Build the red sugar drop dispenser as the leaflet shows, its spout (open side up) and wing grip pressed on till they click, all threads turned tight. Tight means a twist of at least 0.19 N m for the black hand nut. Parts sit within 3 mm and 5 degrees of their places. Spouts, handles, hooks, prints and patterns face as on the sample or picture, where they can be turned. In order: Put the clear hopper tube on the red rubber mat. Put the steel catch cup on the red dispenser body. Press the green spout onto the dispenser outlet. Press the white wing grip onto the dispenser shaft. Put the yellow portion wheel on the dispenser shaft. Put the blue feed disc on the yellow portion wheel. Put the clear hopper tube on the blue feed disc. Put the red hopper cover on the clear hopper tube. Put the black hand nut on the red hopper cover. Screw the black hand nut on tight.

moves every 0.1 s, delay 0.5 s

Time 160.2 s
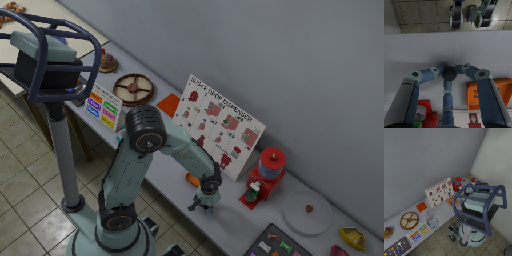C554 R517824389500600500476500597023t500482646i519511646m484509646e469690383

R536458526500473500500
R537460527500473500500
R538461528500473500500
R540463528499472500500
R542465528499472499500
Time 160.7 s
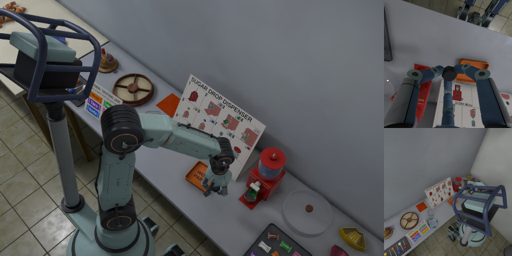C554 R527796396501600501445500584023t500482646i519511646m484509646e456686380

R544468527500472499500
R547475522500471499500
R549485516500473499500
R541496509500479500500m516493492
R529504503500487500500
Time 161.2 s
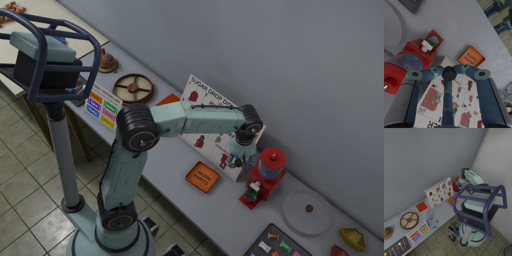C554 R547774411500600500411500546023t500482646i519511646m484509646e467690384

R515504500500494499500
R505502500500498499500
hold
hold
R507503491499500501500
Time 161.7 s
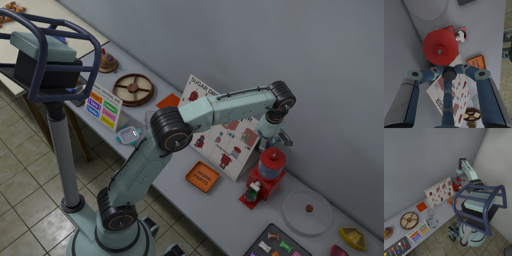C554 R571762421501600499400501500023t500482646i519511646m484509646e489701391

R512506483499500502500
R510508487499500502500
R504509495
R500508500
R500507500
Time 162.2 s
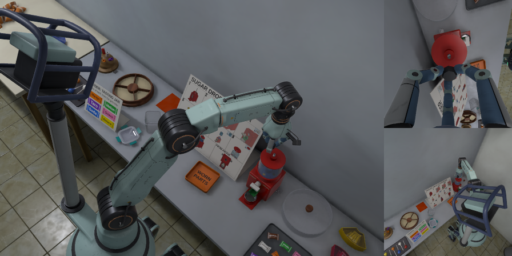C554 R574763421501600499400501494023t500482646i519511646m484510646e492704392

R500504500i483491491
hold
hold
hold
R500502500t501513494i480490489m517491491
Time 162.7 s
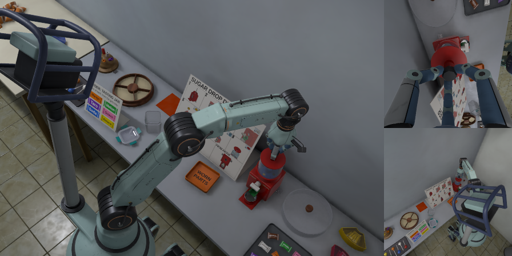C554 R578767416499600498400499494023t500482646i519511646m484510646e496707391

R500503500i479490489
R500504500
R500504500500504500500m518491490
R500503500500522500500
R500501500500541499500
